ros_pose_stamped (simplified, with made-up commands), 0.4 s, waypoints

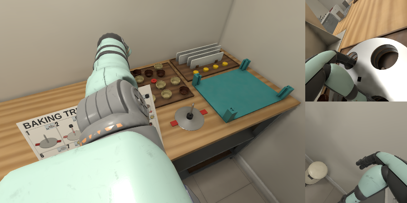R 401 -540 384, 0 0 -100, 100 0 0, 81, tips 13 -10 103, 18 89 104, 3 90 105. L 66 714 51, -1 -1 -100, 74 68 -2, 81, tips 13 9 104, 18 -88 105, 3 -88 106. Base. Head 67 48. Camera 34 73 612, 24 61 -75, 92 -39 -2
right_pose: {position: {x: 0.4012, y: -0.5403, z: 0.3837}, orientation: {x: 0.707, y: 0.707, z: 0.002, w: 0.000}}
right_gripper: {position: 0.0806}
right_thumb: {thumb_x: 0.0126, thumb_y: -0.0104, thumb_z: 0.1033}
right_index: {index_x: 0.0178, index_y: 0.0890, index_z: 0.1043}
right_middle: {middle_x: 0.0034, middle_y: 0.0896, middle_z: 0.1053}
left_pose: {position: {x: 0.0657, y: 0.7143, z: 0.0514}, orientation: {x: -0.403, y: -0.915, z: 0.006, w: 0.004}}
left_gripper: {position: 0.0806}
left_thumb: {thumb_x: 0.0129, thumb_y: 0.0092, thumb_z: 0.1036}
left_index: {index_x: 0.0180, index_y: -0.0877, index_z: 0.1047}
left_middle: {middle_x: 0.0032, middle_y: -0.0882, middle_z: 0.1056}
base: {forward: 0.0000, left: 0.0000, turn_left: 0.000}
head: {pan: 1.175, tilt: 0.844}

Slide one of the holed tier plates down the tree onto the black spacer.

left_pose: {position: {x: 0.0658, y: 0.7144, z: 0.0513}, orientation: {x: -0.403, y: -0.915, z: 0.006, w: 0.004}}
left_gripper: {position: 0.0737}
left_thumb: {thumb_x: 0.0125, thumb_y: 0.0049, thumb_z: 0.1044}
left_index: {index_x: 0.0179, index_y: -0.0820, index_z: 0.1056}
left_middle: {middle_x: 0.0033, middle_y: -0.0817, middle_z: 0.1055}
